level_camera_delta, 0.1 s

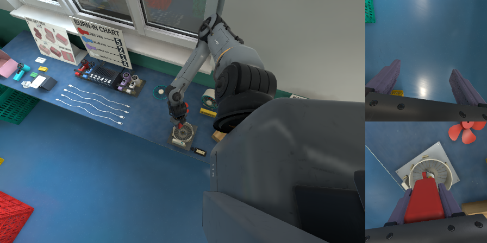R -24 804 303, -2 100 2, 68 0 73, 46. L -192 816 -402, -13 99 3, 50 4 86, 94. Base. Head -86 69. Camera 1014, 0 93 36, 100 0 0

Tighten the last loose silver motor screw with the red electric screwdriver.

R500505500500500500490 L500500500 B500500500
